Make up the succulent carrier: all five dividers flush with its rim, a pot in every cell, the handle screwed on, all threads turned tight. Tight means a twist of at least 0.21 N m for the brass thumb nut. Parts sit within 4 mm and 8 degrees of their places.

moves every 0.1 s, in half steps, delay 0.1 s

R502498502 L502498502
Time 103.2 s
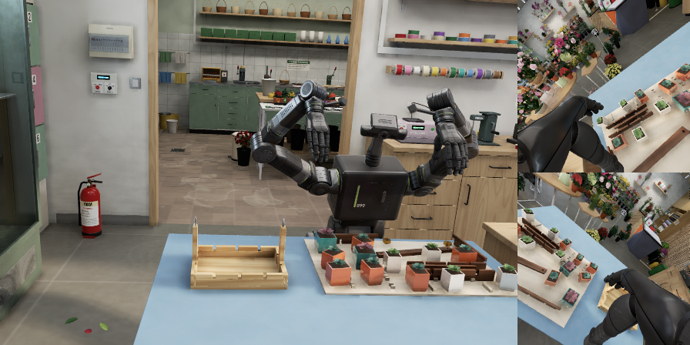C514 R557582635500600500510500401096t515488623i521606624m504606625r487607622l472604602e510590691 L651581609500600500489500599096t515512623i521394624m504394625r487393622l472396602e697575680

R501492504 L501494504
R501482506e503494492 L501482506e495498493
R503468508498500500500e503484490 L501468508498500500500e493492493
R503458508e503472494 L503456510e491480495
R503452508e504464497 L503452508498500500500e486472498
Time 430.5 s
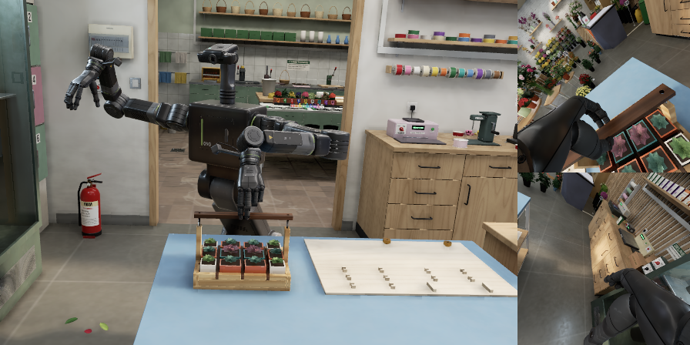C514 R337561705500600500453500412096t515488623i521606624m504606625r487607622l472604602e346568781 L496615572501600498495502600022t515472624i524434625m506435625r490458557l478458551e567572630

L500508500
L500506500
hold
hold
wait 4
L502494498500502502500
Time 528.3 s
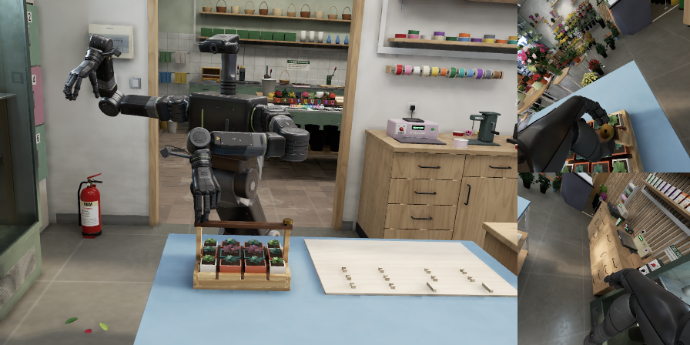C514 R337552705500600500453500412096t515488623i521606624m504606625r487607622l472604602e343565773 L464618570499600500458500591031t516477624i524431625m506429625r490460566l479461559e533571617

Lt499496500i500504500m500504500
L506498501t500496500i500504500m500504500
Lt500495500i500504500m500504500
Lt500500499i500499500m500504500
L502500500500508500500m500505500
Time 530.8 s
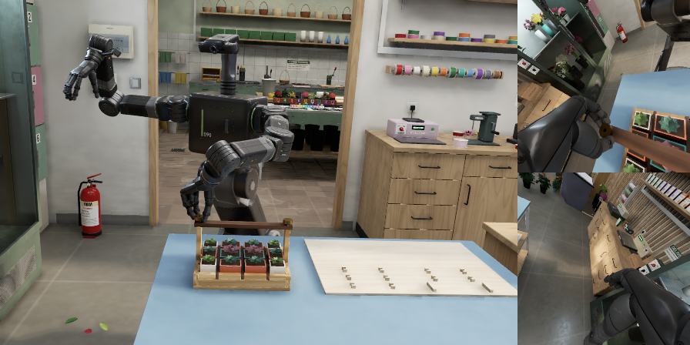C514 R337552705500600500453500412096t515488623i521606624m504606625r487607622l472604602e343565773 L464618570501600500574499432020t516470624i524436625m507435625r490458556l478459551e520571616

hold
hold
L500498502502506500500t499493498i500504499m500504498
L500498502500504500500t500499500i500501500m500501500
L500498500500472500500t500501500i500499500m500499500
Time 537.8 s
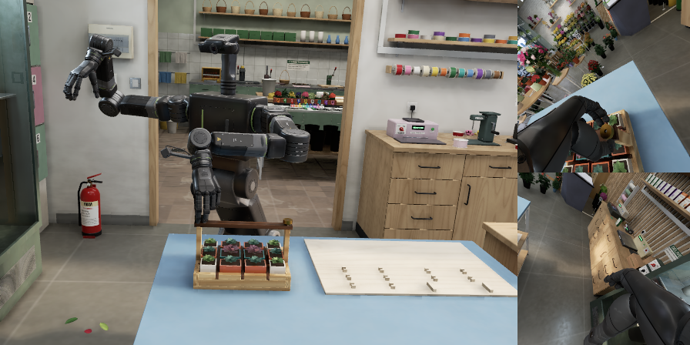C514 R337552705500600500453500412096t515488623i521606624m504606625r487607622l472604602e343565773 L464618570499600500459500591029t515475625i524431625m506431625r490460566l478461559e533572617

Lt500495500i500505500m500505500
Lt500495500i500505500m500505500
Lt500500499i500505500m500500499
Lt500496499i499501500m500502499
L502500500500514500500t500490497i499503499m500504498r500500498l501500498
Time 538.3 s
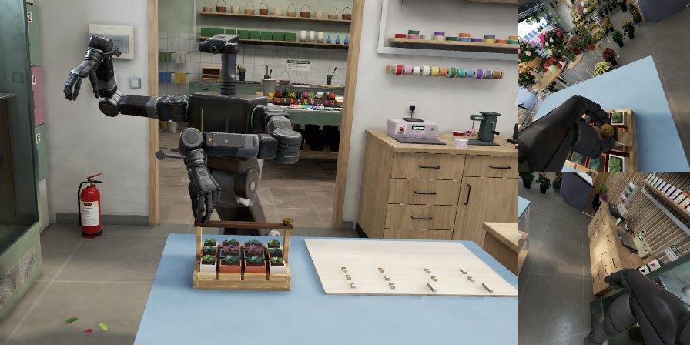C514 R337552705500600500453500412096t515488623i521606624m504606625r487607622l472604602e343565773 L464618570499600499446500584022t516473625i524436626m506434625r490460566l478461559e526573616

L502500500500552500500t500490498r500500497e550494504
L504500501500586500500l501499497
L506498501500602500500t500490498i499503499m500505499r500500497
L506498501502606500500t499489497i499504499m500506498r500500497l501500498e586494519
L504500501502606500500t498488497l500500498
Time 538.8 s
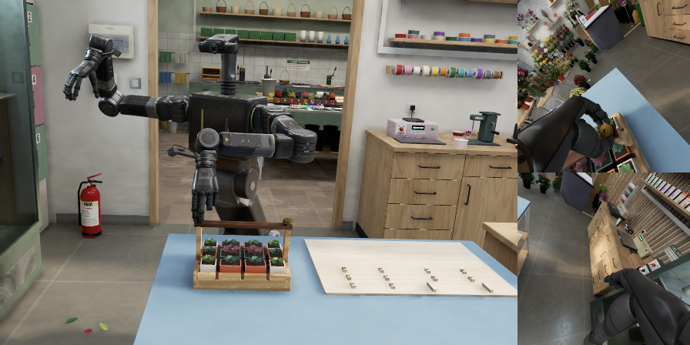C514 R337552705500600500453500412096t515488623i521606624m504606625r487607622l472604602e343565773 L464618571500600500502500600020t517470624i524436625m506435625r490460563l479460556e539572618

L504498499500604502500t497488496i499506498m500507497r500500497l500500498
L504498499500598502500l500500498e546494516
L504498499500590502500r500499497l500499498
L504498499500588502500r500499497l500499498
L504498499500588502500
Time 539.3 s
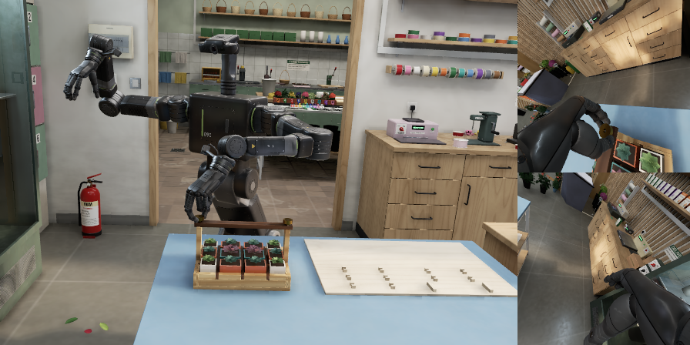C514 R337552705500600500453500412096t515488623i521606624m504606625r487607622l472604602e343565773 L464618571501600501577499564019t517470624i523437625m507435625r490459559l479460553e552571622

L502498498500588502500
L503498496502592502500t497489497r500499499l500499499
L502498498502596502500e432508479
L502498498500602500500
L500498498500602500500i500505499r499499499
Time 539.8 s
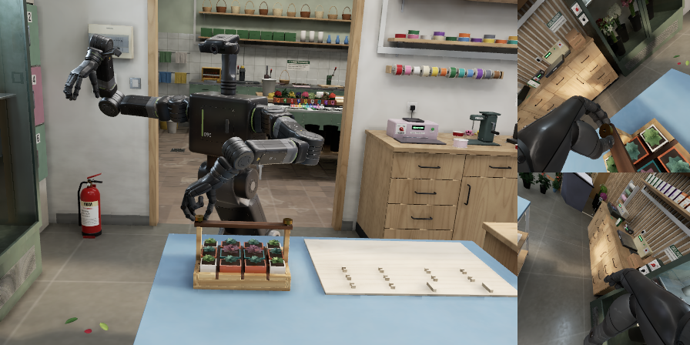C514 R337552705500600500453500412096t515488623i521606624m504606625r487607622l472604602e343565773 L464618571501600500599499489019t517470624i523437625m507435625r490458557l478458551e544574619

L500498498502596500500
L500498498502588500500e370474495
L500498500500558500500
L500496500500524500500
hold
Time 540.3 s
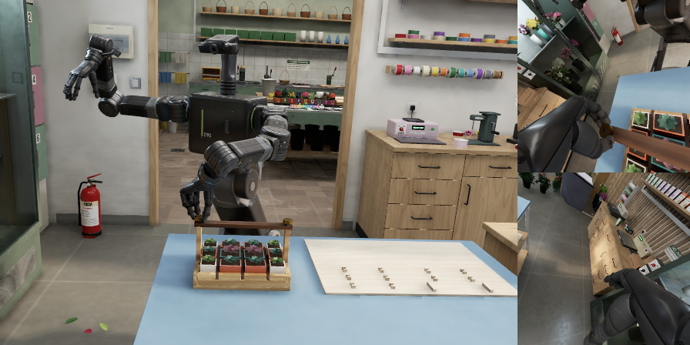C514 R337552705500600500453500412096t515488623i521606624m504606625r487607622l472604602e343565772 L464618570501600500570500429019t517470624i524437625m507435625r490458556l478458551e517571616

hold
Lt496488496
L500498500500504500500t498493498i499502499m500504499
L500498502500508500500t500499500i500501500m500501500
L500498500500496500500t500501500i500499500m500499500
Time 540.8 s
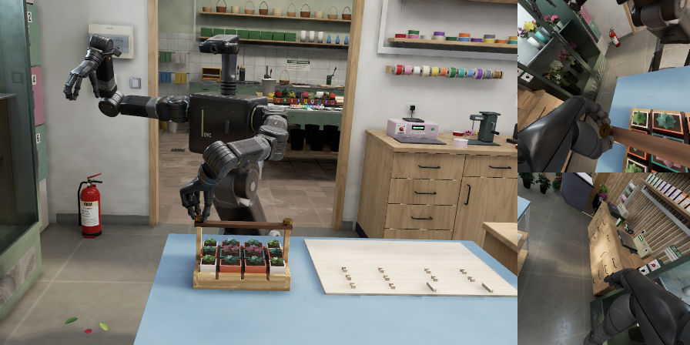C514 R337552705500600500453500412096t515488623i521606624m504606625r487607622l472604602e342565772 L465618570501600500568500427020t516470624i524437625m507435625r490458556l478458551e515570616

L500498500500462500500t500502500i500498500m500498500
L502498500500430502500t499502500i500497500m500497500
L506498501500410502500t500502500i500497500m500497500e628512509
L506496503500398502500t499507500i500492500m500493500r500502502l500501501
L503498504500398502500t499506500m500495500r500502506l500500503
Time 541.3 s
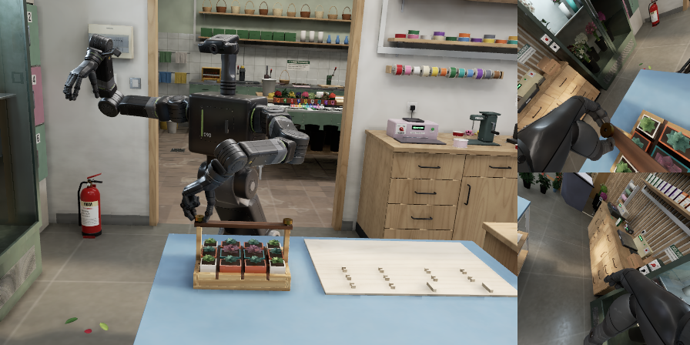C514 R337552705500600500453500412096t515488623i521606624m504606625r487607622l472604602e343565773 L464618570501600500595499468027t517474625i524433625m507431625r490458556l478458551e532573617

L500498502500402502500r500500505l500501503
L500498502500408502500i499499500r500500503l501502506
L500498502500412502500r500500502e543476514
L500498502500414502500r500500502l500500503
L500498500502414502500r500500502l500500502e508500503
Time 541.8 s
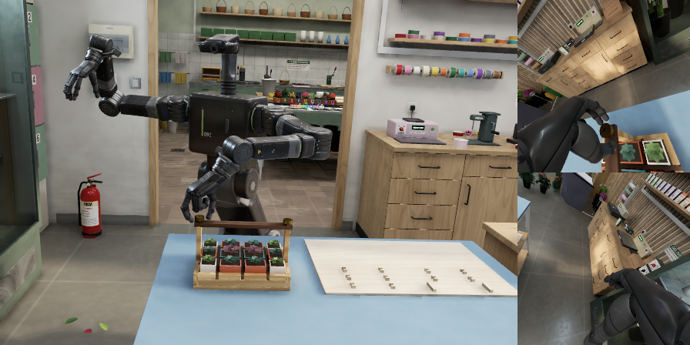C514 R337552705500600500453500412096t515488623i521606624m504606625r487607622l472604602e343565773 L464618570501600500588499547038t516480625i524427625m507427625r490459562l478461558e551570622

L502498500502410500500r500500502e488522496
L502500498500404500500r500500502
L500498498498398500500r500500502l501500501
L500498498500392500500
L500498500500390500500r500501501
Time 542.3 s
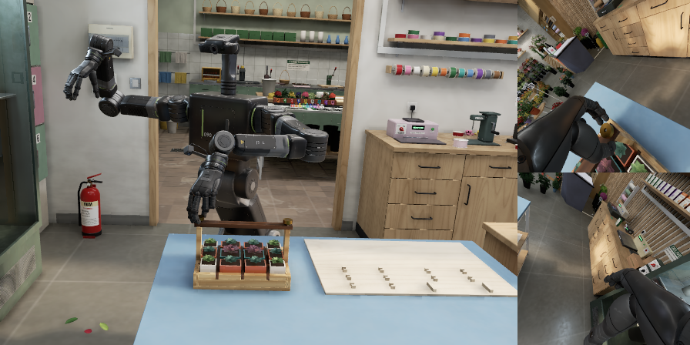C514 R337552705500600500453500412096t515488623i521606624m504606625r487607622l472604602e343565773 L464618570499600500525500597038t516480625i523427625m507427625r490459565l478461559e548572621

L502498500500390498500t499495500i500505500m500505500e404500479
L502498500500390498500
L502498500500412498500t500495500i500505500m500505500
L502500502500454498500t500495500i500505500m500505500
Lt500495500i500505500m500505500
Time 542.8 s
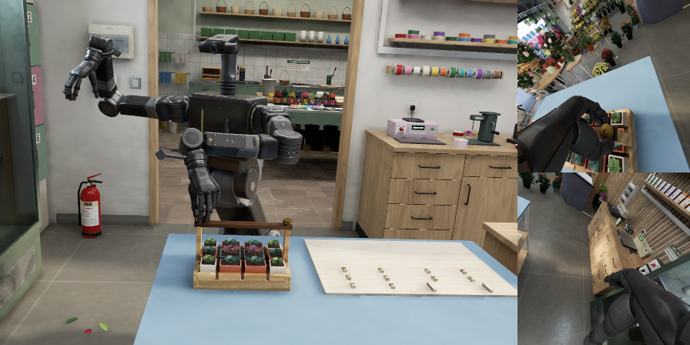C514 R337552705500600500453500412096t515488623i521606624m504606625r487607622l472604602e343565773 L464618570499600499444500583027t515475625i523432625m507432625r490460566l479461560e527573616

Lt500495500i500505500m500505500
Lt500500499i500505500m500501500
Lt500497499i500501499m499502499
L504500501502522500500t500492498i500503499m499504498r500500499l500500499
L504498501502562500500t500487497i499505498m499506498r500500497l500500497
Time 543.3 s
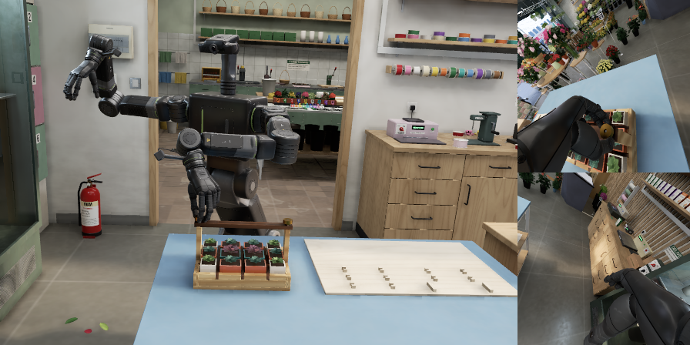C514 R337552705500600500453500412096t515488623i521606624m504606625r487607622l472604602e343565772 L464618570500600500443500582022t516473624i524436625m506435626r490460566l479461560e525573616

L504498501500592500500t500486496i499506498m500507497l501500497e584488509
L506498501500604500500m500506498r500500497
L506498501500608502500r500500497l501499498
L504498501500606502500l500500498
L504498501500602502500r500500497l500500498
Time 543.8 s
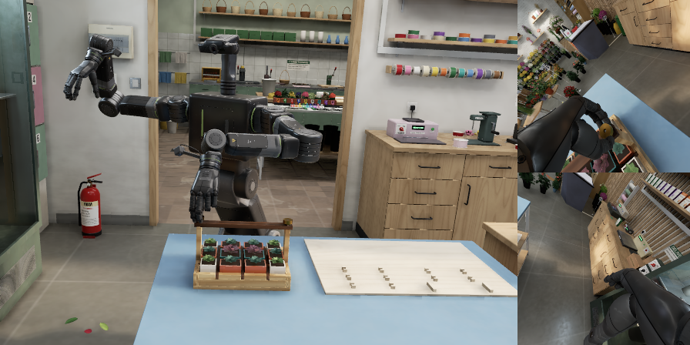C514 R337552705500600500453500412096t515488623i521606624m504606625r487607622l472604602e342565772 L464618571500600501521499598019t517471624i524437625m506436625r490460562l479460556e543572619

L504498501500598502500t498488497r500499497l500500498e541490513
L504498499500592502500
L504496499500590502500r500499497l500499498
L502498498500588502500
L502498498500588502500
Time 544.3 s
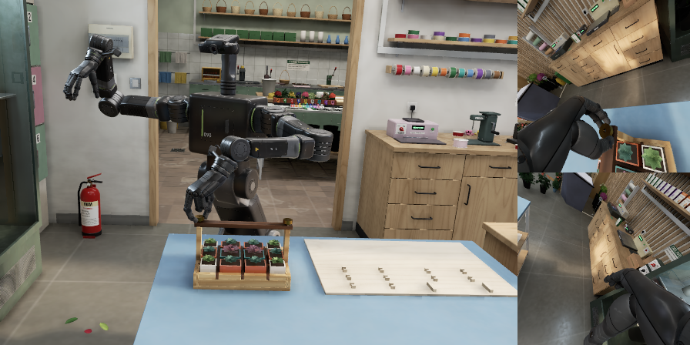C514 R337552705500600500453500412096t515488623i521606624m504606625r487607622l472604602e343565772 L464618571501600500586499550020t516470624i524436625m506436625r490459558l478460553e552572622

L502498498502592500500r500499499l500499498
L502498498502596500500
L502498498502602500500e408500478
L500498498500602502500r500498499
L500498500500598502500
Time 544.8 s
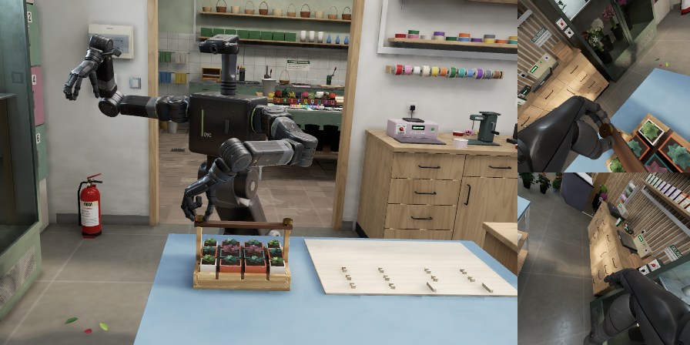C514 R337552705500600500453500412096t515488623i521606624m504606625r487607622l472604602e343565772 L464618570501600500595499470020t516470624i524436625m506436625r490458556l478459551e539575618

L500498500502586500500e372472495
L500496500502556500500
L500496500500524500500
hold
hold
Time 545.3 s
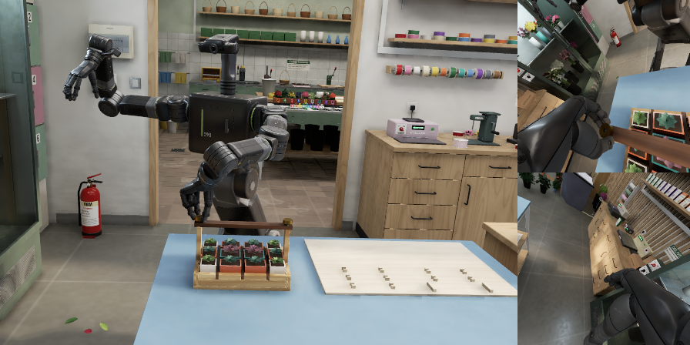C514 R337552705500600500453500412096t515488623i521606624m504606625r487607622l472604602e343565773 L464618570500600500569500428020t516471624i524436625m506436625r490457556l478459551e516571616

hold
L500496502500504500500t499494499i499503500m500503499
Lt500499500i500501500m500501500
L500498500500476500500t500501500i500499500m500499500
L500498500500442500500t500501500i500498500m500498500
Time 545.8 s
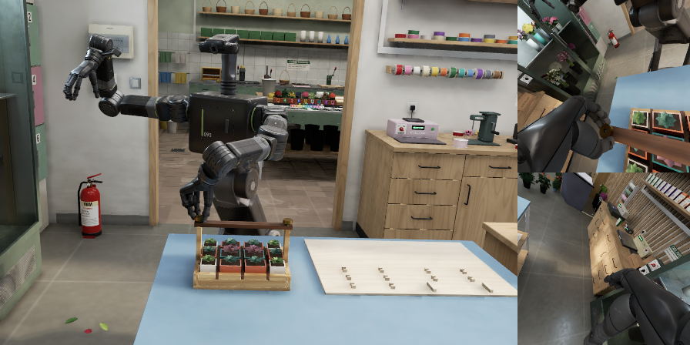C514 R337552705500600500453500412096t515488623i521606624m504606625r487607622l472604602e343565773 L464618570500600500569500427021t517472625i524436625m506435626r490457556l478459551e515570616

L504498501500416500500t499501500i500497500m500497500
L506498501500402500500t499502500i500497500m500497500
L506498503500398502500t499507500i500492500m500493500r500502504l500501503e613500519
L502498502500400502500t499506500
L502498502500404502500i500496500r500502507l501502506
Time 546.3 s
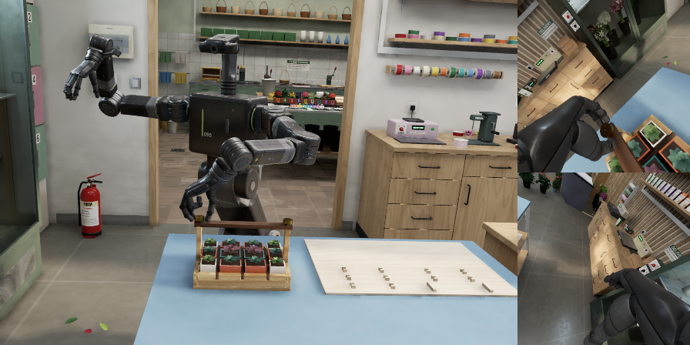C514 R337552705500600500453500412096t515488623i521606624m504606625r487607622l472604602e343565773 L464618570501600500600499496033t516477625i524429625m506430626r490458558l478459552e541573619

L500498502500410502500i500499500r500500504l501501503
L500498502500414502500r500500504
L500498502500416502500l500500502
L502498500500412502500r500500502e498510500
L502498500500408500500r500500502
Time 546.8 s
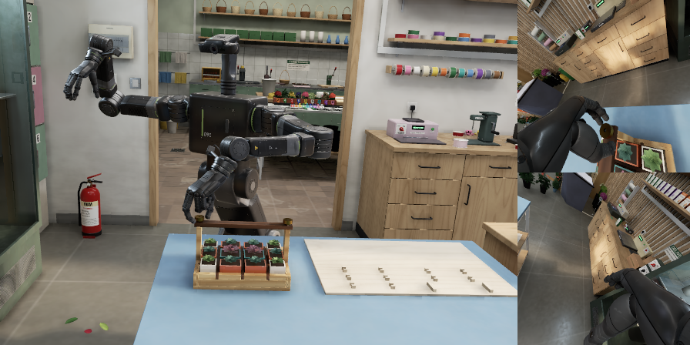C514 R337552705500600500453500412096t515488623i521606624m504606625r487607622l472604602e343565773 L464618571500600500574500567038t515480625i524427625m506427626r490459564l478461557e552569622

L500500500500402500500l500500502
L500498498500396500500r500501501
L500498498500390500500
L502498498500390500500t500495500i500504500m500504500l501500501
L502500500500390498500t500494500i500505500m500506500
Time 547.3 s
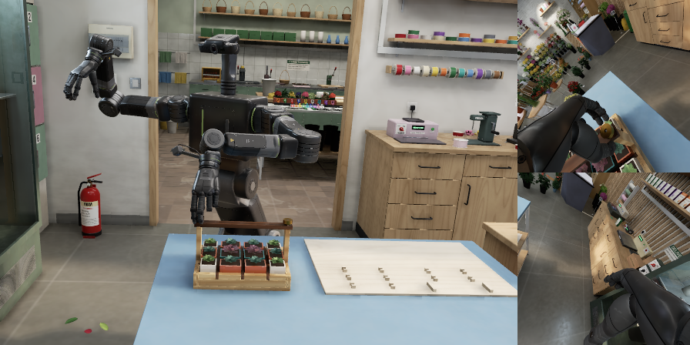C514 R337552705500600500453500412096t515488623i521606624m504606625r487607622l472604602e343565772 L464618570499600500495500600038t515480625i524427625m506427626r490460566l478461559e542572619

L502500500500400498500t500494500i500505500
L502500502500438498500t500494500i500506500m500506500
Lt500495500i500506500m500506500
Lt500497500i500506500m500506500
Lt500500499i500506500m500501500
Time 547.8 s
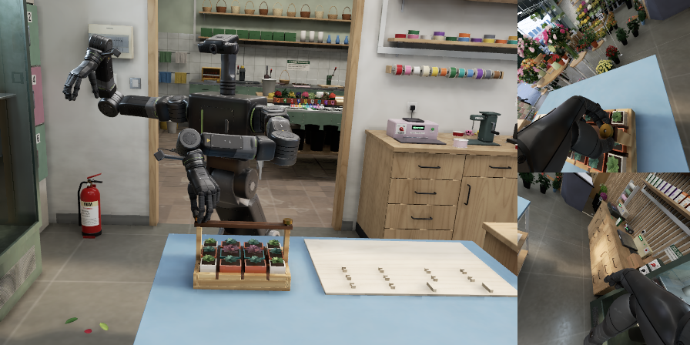C514 R337552705500600500453500412096t515488623i521606624m504606625r487607622l472604602e343565772 L464618570500600499442500582023t515473625i524435626m506435626r490460566l479461560e525574616

Lt500494498i499502499m500502498
L502498502502508500500t500488497i499503499m500504498r500500498l500500498
L502498502502544500500t501485496i499504498m500505498r500500497e538488501
Re501496506 L504498501500582500500t501489498m500504499l501500497
L504498501500602502500m500505498r500500497
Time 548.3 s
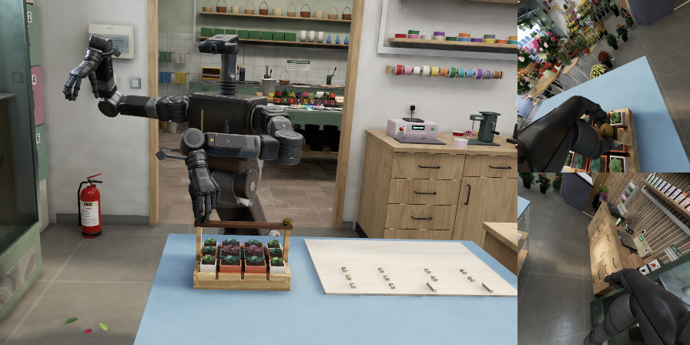C514 R337552705500600500453500412096t515488623i521606624m504606625r487607622l472604602e343565772 L464618570500600500459500591020t515471624i524436626m506436625r490460564l479461558e528574616

L504498501500606502500r500500497l501500497
L502498500500608500500t500488497i499506498m500505498
L502498500500606500500t499487496i499507498r499500497l500500498
L502498500500600502500i499508498m500506498l500500498e550494517
L502498500500594502500r500499497l500500498
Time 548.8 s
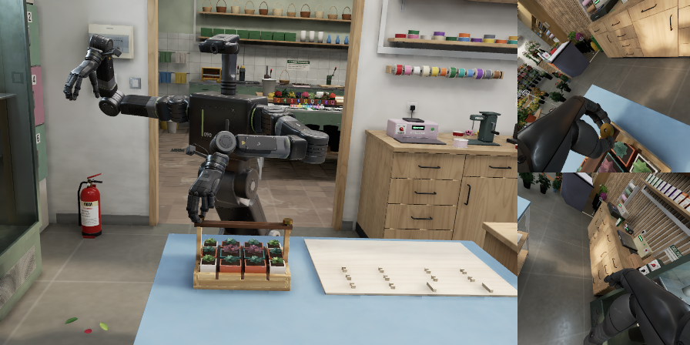C514 R337552705500600500453500412096t515488623i521606624m504606625r487607622l472604602e343565773 L464618570501600501548499587020t516471624i524436625m506436625r490460560l479461554e548573621

L502498500500590502500l500499498e512492504
L502498500502588502500
L502498500502588500500
L502498500500592500500r499499499l500499499
L502498500500596502500
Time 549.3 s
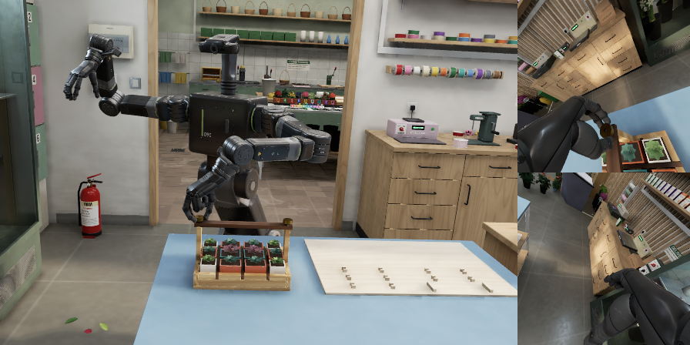C514 R337552705500600500453500412096t515488623i521606624m504606625r487607622l472604602e343565773 L464618570501600501596499527020t515471624i524436626m506436625r491459557l479460552e550572622

L502498500500602502500
L502498502500604500500t501487497r500499499l500499499
L502498502500600500500
L502498502500592500500e372472491
L502498502498566500500
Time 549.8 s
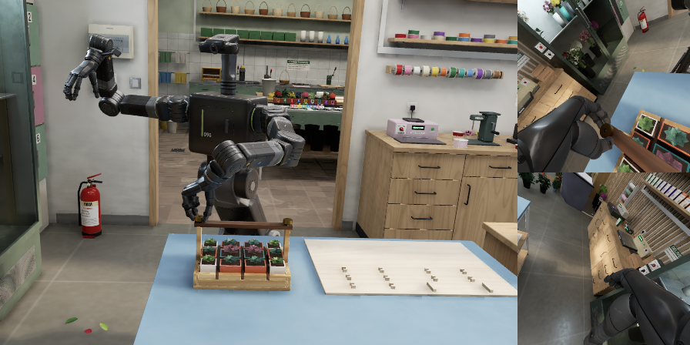C514 R337552705500600500453500412096t515488623i521606624m504606625r487607622l472604602e343565773 L464618570500600501583501444020t515471625i524436626m506437625r490458556l478458551e528574616

L502496502498532500500
hold
hold
hold
L504498501498504498500t500490498i499504499m500503499
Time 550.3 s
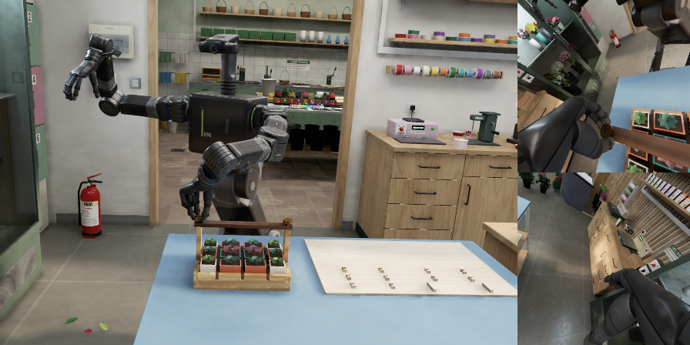C514 R337552705500600500453500412096t515488623i521606624m504606625r487607622l472604602e343565773 L464618570500600501569501427020t516472625i524437625m506438625r490458556l478458551e515571616

Lt500498500i500501500m500501500
L504498501500474500500t500501500i500499500m500499500
L504500501500440500500t500502500i500499500m500499500
L506500501500414500500t500501500i500498500m500498500e626518506
L506498501500402500500t501502500i500497500m500497500
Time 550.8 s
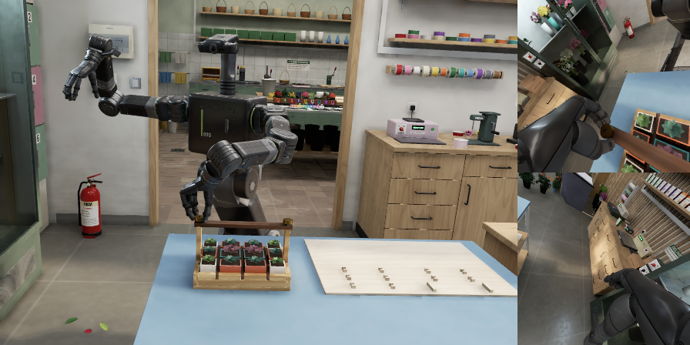C514 R337552705500600500453500412096t515488623i521606624m504606625r487607622l472604602e343565773 L464618570501600500584499446024t515475625i524435626m506436626r490458556l478458551e523573616

L504498503500398502500t500505500i500493500m500493500r500501502l500501501
L502498500500398502500t500506499i500493500m500491499r500503503l501503503e598490525
L502498500500402502500t499504499r500502506l500501504
L500496502498410502500i499497500m500497500l500501503
L500498502500412502500r500500503l501501506
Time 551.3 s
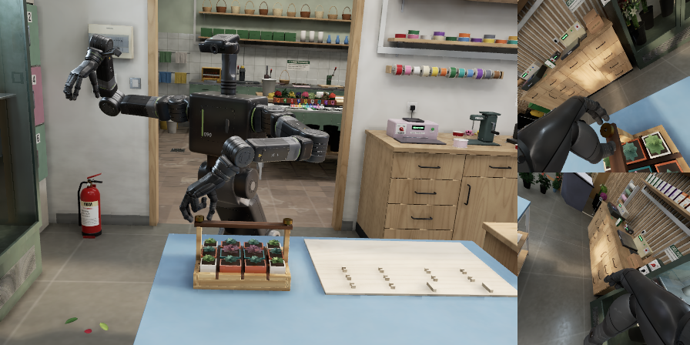C514 R337552705500600500453500412096t515488623i521606624m504606625r487607622l472604602e343565773 L465618570501600501596499529038t515480624i524427626m506426625r490460560l478460554e548572621

L500498502500412502500m500501500r500500502e515500506
L502500500500412502500r500500502e494522499
L500498500500408500500r500500502
L500498498500400500500r500500502
L500498498500394500500r500500502
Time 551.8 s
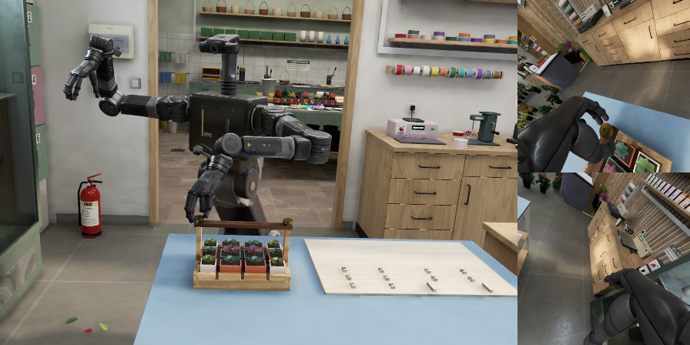C514 R337552705500600500453500412096t515488623i521606624m504606625r487607622l472604602e343565773 L464618571500600501547499588039t515480624i523426626m506426625r490460564l479461559e551573622

L502498500500392500500
L502498500500392498500t500495500i500506500m500505500e414504481
L502498500500392498500
L502498500500410498500i500506499m500505500
L502498500500450498500t500496500i500507499m500505500
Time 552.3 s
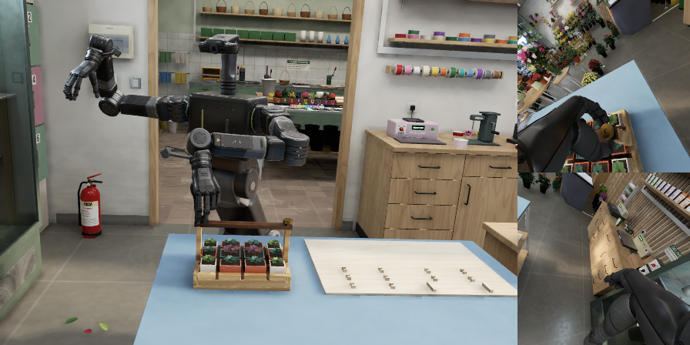C514 R337552705500600500453500412096t515488623i521606624m504606625r487607622l472604602e343565773 L464618570499600500458500591030t515476624i523431626m506431625r490460566l479461559e533574617

L504500501t500496500i500506500m500505500
Li500504500m500505500
Lt500496500i500498500m500499500
Lt500498499i500502499m500501499
L502500502500518500500t500493499i499505499m500503499r500499499l500500499e516492500
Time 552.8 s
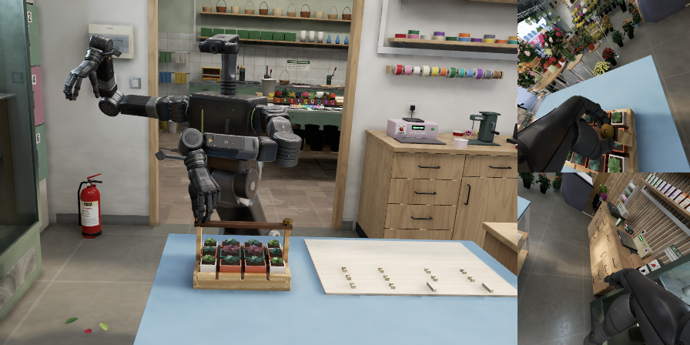C514 R337552705500600500453500412096t515488623i521606624m504606625r487607622l472604602e343565773 L464618570499600500446500584023t515473625i524435625m506434625r490460566l479461559e526575616

L504498501500556500500t500493498i499507499m500505499r500500497l500500497
L504498501500588500500m500505499l501500497
L504498501500602500500t500493498r500500497
L504498503502606500500t500491497i499506498m500505498r500500497l501499497e584494519
L504498503502606502500t499489497
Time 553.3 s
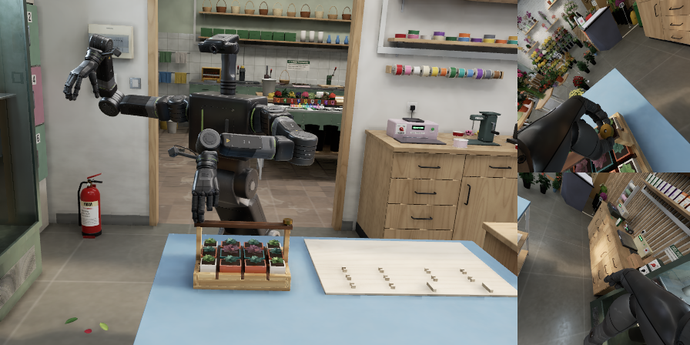C514 R337552705500600500453500412096t515488623i521606624m504606625r487607622l472604602e343565773 L464618570500600500504500600020t516472624i524437626m506436625r490460562l480461556e539574618

L502498502500604502500t499489497i499507498m500506498r500500497
L502498500500596502500r500500497l500500498e539492513
L504498501500592502500l500500498
L504498501500590502500r500499498
L502498500502590502500
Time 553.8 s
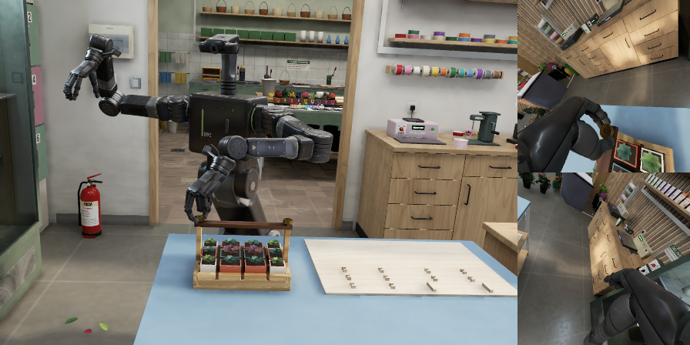C514 R337552705500600500453500412096t515488623i521606624m504606625r487607622l472604602e343565773 L464618570501600500579499562020t516471624i524437626m506435625r491460558l479460553e552572622

L502498500502590500500t498490498l500499499
L502498500502594500500r499499499
L502498500500598502500
L502498500500602502500e408498478
L502498500500600500500t499489497r500499499l500499499
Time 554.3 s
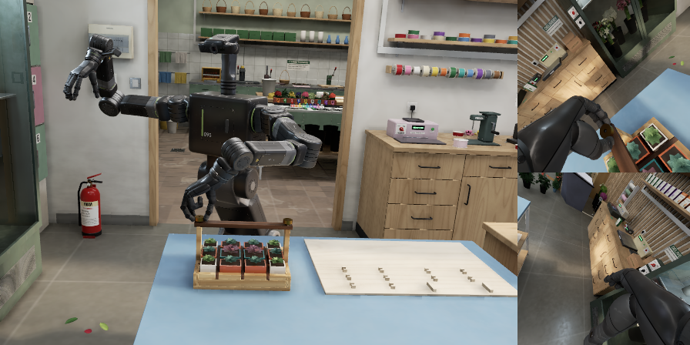C514 R337552705500600500453500412096t515488623i521606624m504606625r487607622l472604602e343565773 L464618570500600501599500485020t516471624i524437625m506436625r490459557l479459552e542576619

L502498500500596500500
L502498500500582500500e379472496
L502498500498550500500
hold
hold
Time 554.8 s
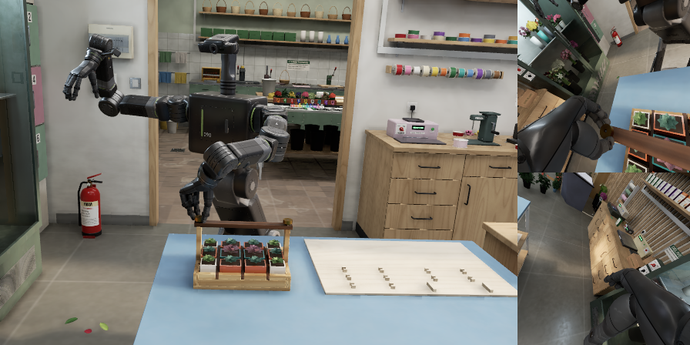C514 R337552705500600500453500412096t515488623i521606624m504606625r487607622l472604602e343565773 L464618570500600501569500428020t516471624i524437625m506436625r490458556l478458551e516571616

hold
L502498500500500500500t498493498i499504499m500504499r500499500
hold
Lt499495499i500503499m500503499
L502498500500506500500t500498500i500501500m500501500r500501500
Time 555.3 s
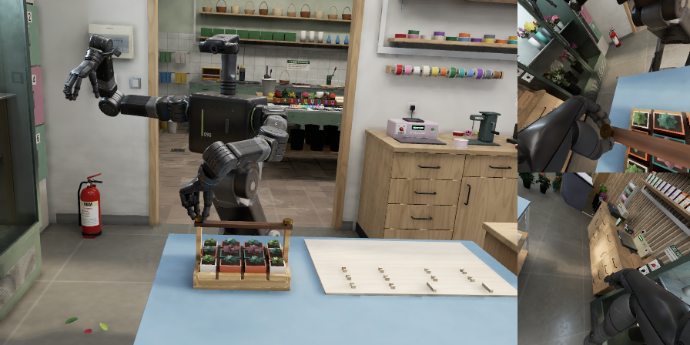C514 R337552705500600500453500412096t515488623i521606624m504606625r487607622l472604602e343565773 L464618570500600500569500428021t516472624i524437626m506436626r490457556l478458551e515571616

L504498501500502500500t501500500i500499500m500499500
L502500500500472500500t500501500i500499500m500499500
L504500501500438500500t499502500i500498500m500498500
L506498501500412500500t499502500i500498500m500497500e628516507
L506498501500400500500t500506500i499493500m500493500r500500502l500501501
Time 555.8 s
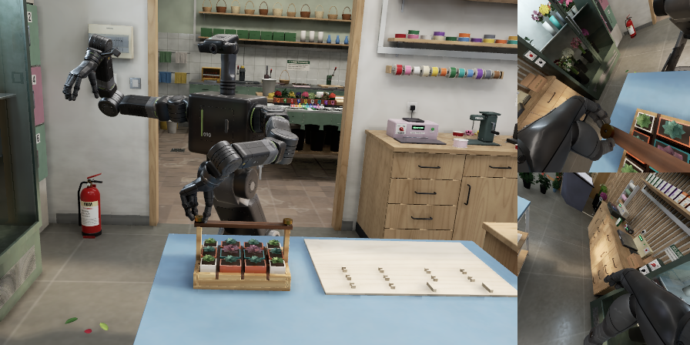C514 R337552705500600500453500412096t515488623i521606624m504606625r487607622l472604602e343565773 L464619570501600500585499447025t516474625i524435626m507434626r490458556l478458551e523573616

L504498503500396502500i500492500m500493500r500500504l500501503
L502498502500398502500t500504500r500501503l501502504
L500496502498404502500r500501506l500500504e570482519
L500498502498410502500l500501503
L500498502500414502500r500501504
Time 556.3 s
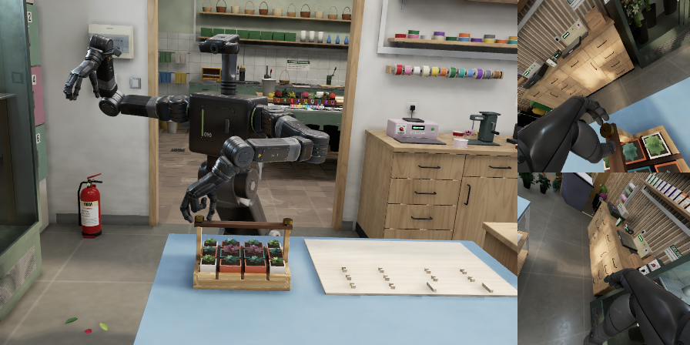C514 R337552705500600500453500412096t515488623i521606624m504606625r487607622l472604602e343565773 L464618570501600500595499531038t516480625i524426626m507427626r490459562l478460555e549572621

L500498502502412502500l500500502e511506506
L502498500500410502500r500500502l500500502e492524499
L502500500500404500500
L500498498500396500500l501501502
L500496498500392500500
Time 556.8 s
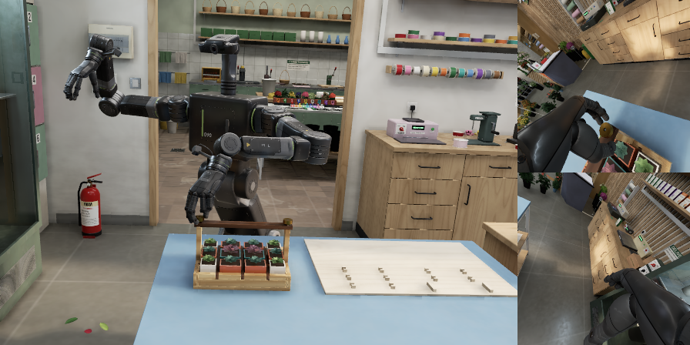C514 R337552705500600500453500412096t515488623i521606624m504606625r487607622l472604602e343565773 L464619571500600501544499590038t515480625i524426626m507427626r490460565l478460558e550574622

L500498498500392500500t500499500i500502500m500502500
L502500498500392498500t500494500i500507500m500506500e408500480
L502500500500394498500
L502498500500418498500t499495500i500507500m500506500
L502498502500458498500t499495500i500507500m500506500
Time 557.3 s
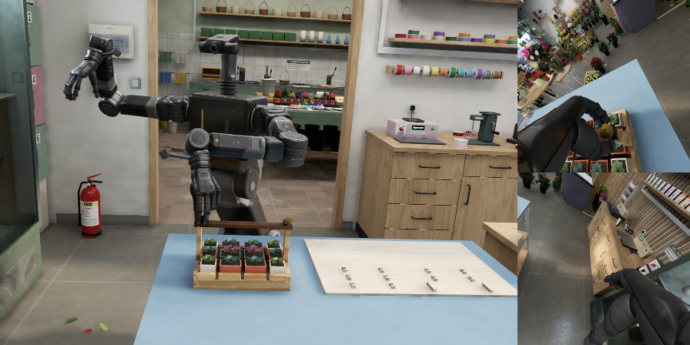C514 R337552705500600500453500412096t515488623i521606624m504606625r487607622l472604602e343565773 L464618570498600500455500589028t516475625i524432626m507432626r490460566l479461559e531575617

Lt500495500i500507500m500506500
L506498501t500495499i499507499m500501499
Li499504498m500504498
Lt501486496i498507497m499507497r500500498l500499498
Lt502478493i498511496m499511496r500500497
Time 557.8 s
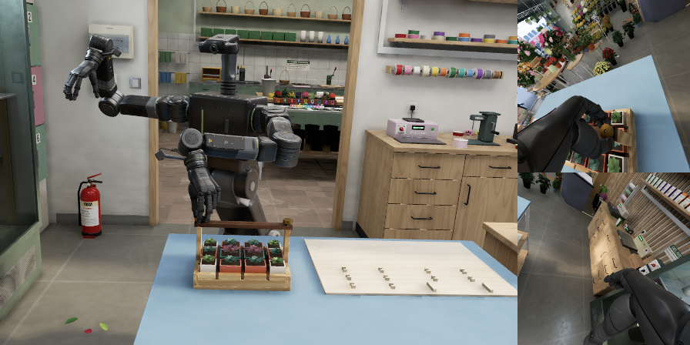C514 R337552705500600500453500412096t515488623i521606624m504606625r487607622l472604602e343565773 L464618570499600500446500584021t515472625i524438626m507435625r490460566l479461559e526575616

Lt501480494l501500497
Lt501483495i498509497m500509497r500500497l501500498
Lt500485495m500508497r500500497l501500498
Lt500482494i498510497m500509496l500500498
L504498503500506500500t501479493i498511497m499511496r499500497l500500498
L504498503500534500500t501478492i498512496l500500498
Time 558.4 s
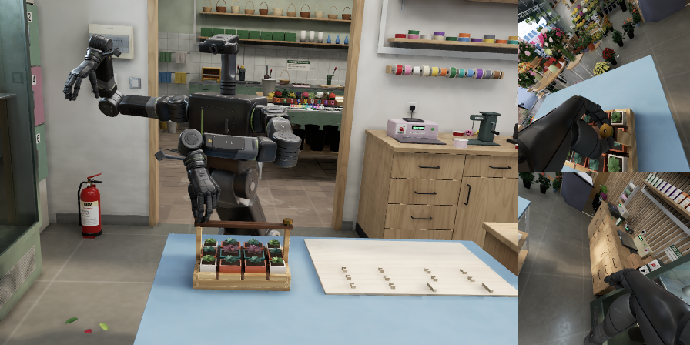C514 R337552705500600500453500412096t515488623i521606624m504606625r487607622l472604602e343565773 L464618570500600500446500584019t515471624i524438625m506436625r491460561l479460555e526575616

L504498501500564500500r500499497l500499498
L506498501500580500500l500499498e573492510
L506498501500584500500
L506498501500584500500t500478493r499499499l500499499
L504498501502584502500
